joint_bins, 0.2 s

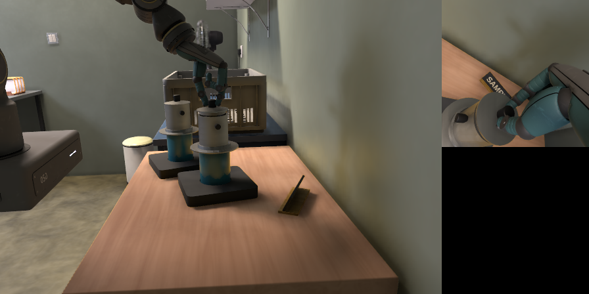R joints 98 -18 101 121 -3 21 32, 490 18 187, 2 -1 -100, 93 -38 3, 5, tips 13 26 105, 13 50 106, 5 38 53. Torso joints 526. Base. Camera 457 -654 282, 7 96 -27, 100 -8 -3

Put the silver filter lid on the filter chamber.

132 127 132 129 130 126 127 0 128 128 128 128 128 128 128 128 128 128 128 128 128
